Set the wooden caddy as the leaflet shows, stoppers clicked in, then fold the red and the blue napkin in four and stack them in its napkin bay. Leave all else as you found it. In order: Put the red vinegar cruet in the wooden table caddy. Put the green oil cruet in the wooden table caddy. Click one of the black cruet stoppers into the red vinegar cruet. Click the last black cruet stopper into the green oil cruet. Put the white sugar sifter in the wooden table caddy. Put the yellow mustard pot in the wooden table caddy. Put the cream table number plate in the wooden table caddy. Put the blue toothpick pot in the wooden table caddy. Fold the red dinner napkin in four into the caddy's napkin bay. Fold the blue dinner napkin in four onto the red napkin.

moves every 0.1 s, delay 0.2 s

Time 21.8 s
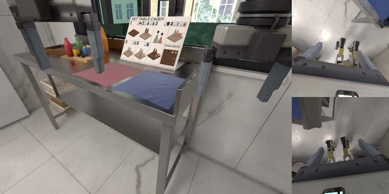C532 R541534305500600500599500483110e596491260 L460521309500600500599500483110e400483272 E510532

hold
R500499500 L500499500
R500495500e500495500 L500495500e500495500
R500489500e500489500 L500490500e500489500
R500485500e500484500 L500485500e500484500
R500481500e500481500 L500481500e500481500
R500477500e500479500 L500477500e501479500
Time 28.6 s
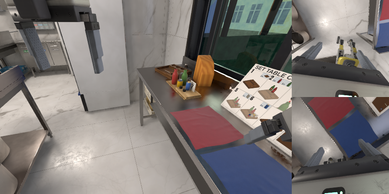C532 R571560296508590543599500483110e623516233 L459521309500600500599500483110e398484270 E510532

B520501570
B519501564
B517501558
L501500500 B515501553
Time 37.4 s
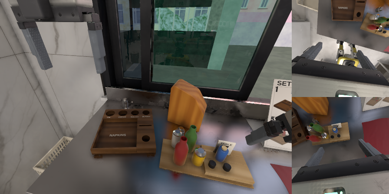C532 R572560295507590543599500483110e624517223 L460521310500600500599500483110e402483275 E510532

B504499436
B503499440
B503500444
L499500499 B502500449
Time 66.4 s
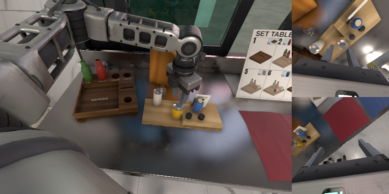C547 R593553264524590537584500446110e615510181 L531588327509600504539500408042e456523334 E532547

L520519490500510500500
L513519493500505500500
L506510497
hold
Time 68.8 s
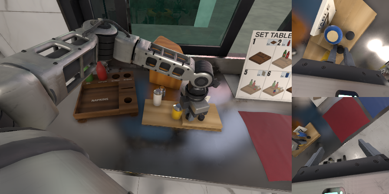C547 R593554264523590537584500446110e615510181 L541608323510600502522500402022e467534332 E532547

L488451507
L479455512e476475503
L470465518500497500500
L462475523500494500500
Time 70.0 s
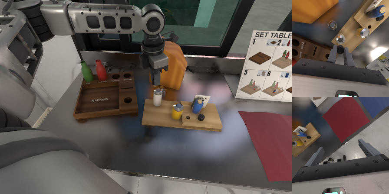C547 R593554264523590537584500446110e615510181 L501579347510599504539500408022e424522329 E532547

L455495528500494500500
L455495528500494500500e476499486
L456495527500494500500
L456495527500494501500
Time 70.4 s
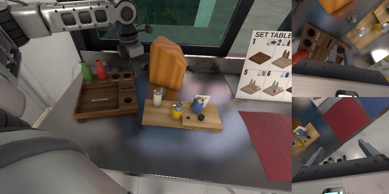C547 R593554264523590537584500446110e615510181 L482576359509599504546500411022e411523323 E532547

L455495527500494501500
L455495528500494500500
L455495528501494500500
L456495527501495501500
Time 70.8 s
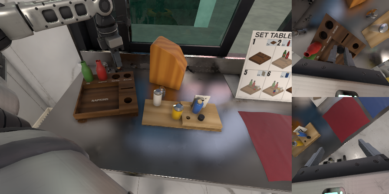C547 R593554264523590537584500446110e615510181 L462574371509600505554499416022e405524318 E532547

L457497526500495501500
L462499523500495500500
L477500514
L492500505
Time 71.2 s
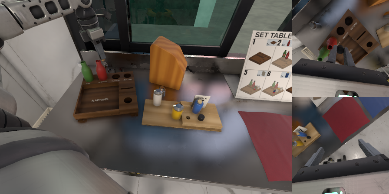C547 R593554264523590537584500446110e615510181 L443573383508600505561499420022e403524317 E532547

hold
hold
hold
hold
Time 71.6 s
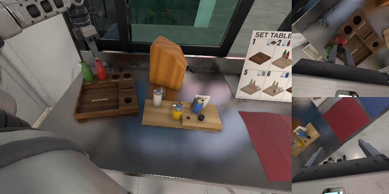C547 R593554264523590537584500446110e615510181 L439573385508600506562500421022e403524317 E532547

L501503500
L501507500
L500509500
L500509500
L500508500
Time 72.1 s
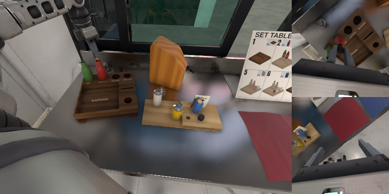C547 R593554264523590537584500446110e615510181 L440575385508600506562500421022e403525317 E532547

L500509500
L500512500
L500515500e500500499
L499518500
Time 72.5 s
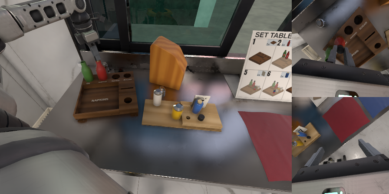C547 R593554264523590537584500446110e615510181 L440578385508600506562500421022e403526317 E532547

L499524500
L499524500
L499520499498500501500
L499509499
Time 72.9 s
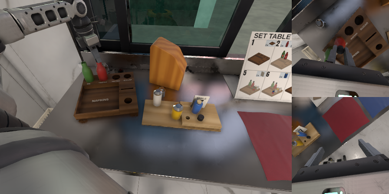C547 R593555265523590537584500446110e615511182 L439581386509599508562501421023e403526318 E532547

L499500499
L500494499
L500489499
hold
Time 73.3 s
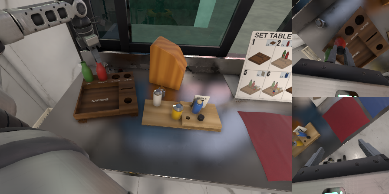C547 R593554264523590537584500446110e615510181 L439581385508599507562500421022e403526316 E532547

L500496499
hold
hold
L500501500
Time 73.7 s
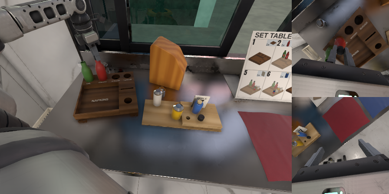C547 R593554264524590537584500446110e615510181 L439578385508599507562500421022e403525317 E532547

L500504500
L501505500
L500504499
L500503499
L500502499500500500518
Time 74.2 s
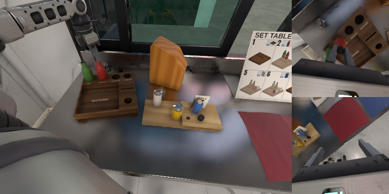C547 R593554264524590537584500446110e615510181 L440580385508599506562500421022e403526317 E532547

hold
hold
hold
L501498500
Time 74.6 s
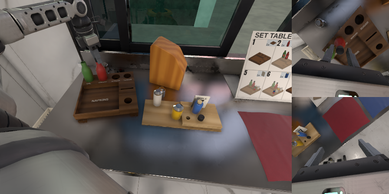C547 R593554264523590537584500446110e615510181 L439580385508599507562500421040e403526317 E532547

L507483497500499500500
L516470492500498500500
L528479484500494500500
L538497478499490500500e504495502
L544507475499489500500
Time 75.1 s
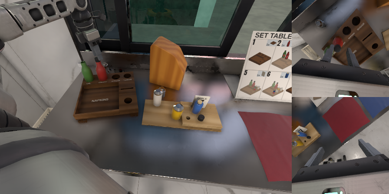C547 R593554264524590537584500446110e615510181 L444572383508599507564500423040e403525317 E532547

L546508475500489500500
L546509474500489500500
L546509474500489500500
L547509474499489500500
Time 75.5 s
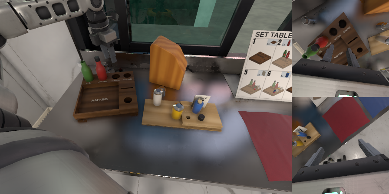C547 R593554264523590537584500446110e615510181 L463574372506599508576501434040e407523320 E532547

L547509474499489499500
L546509474500489499500e526495514
L546509474500490500500
L546508474500490500500
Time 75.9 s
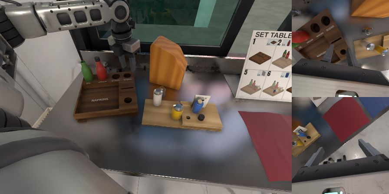C547 R593554264524590537584500446110e615510181 L483578360505600508585500448040e417522326 E532547

L546509474500489500500
L546509474500489499500
L547508475500489499500
L546509474500489500500e546500508
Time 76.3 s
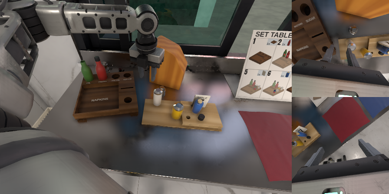C547 R593553264524590537584500446110e615510181 L501581350503600509592501460040e429521331 E532547

L546509474500489500500e546500505
L546509474500490499500e549500501
L546509474500490499500
L546508475500489500500
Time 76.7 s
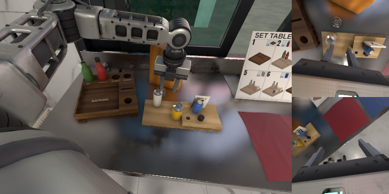C547 R593555264524590537584500446110e615511181 L524587337502600510597501477040e454523334 E532547

L546508475500489500500
L541511477500490499500
L534516481500491499500
L523527487500494499500
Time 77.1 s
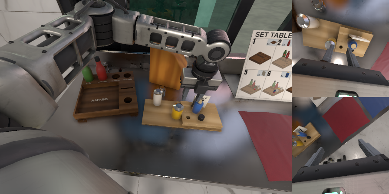C547 R593554264524590537584500446110e615510181 L544590326500600510600501493040e475525330 E532547

L514533492e518515492
L506523496
L502508499
hold
